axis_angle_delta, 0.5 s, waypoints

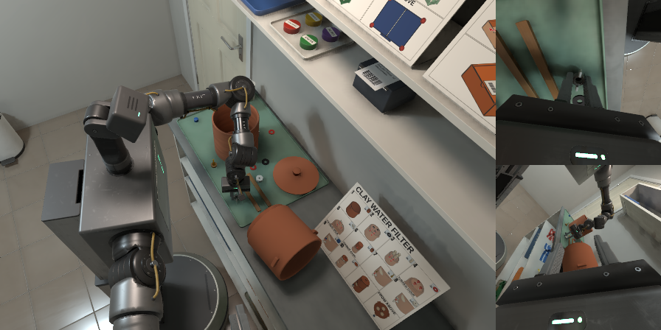R 288 -344 263, -9 99 -8, 32 10 94, 58. L 372 169 24, 0 0 -100, -99 13 0, 21. Base. Camera 262 -590 1317, 12 57 -81, 98 -19 1

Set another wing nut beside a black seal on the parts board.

right position: 0.0 0.0 0.0
left position: 0.0 0.0 -0.6; rotation: -0.46 -0.89 0.06 0.1; gripper: 0.0
base: 0.0 0.0 0.0
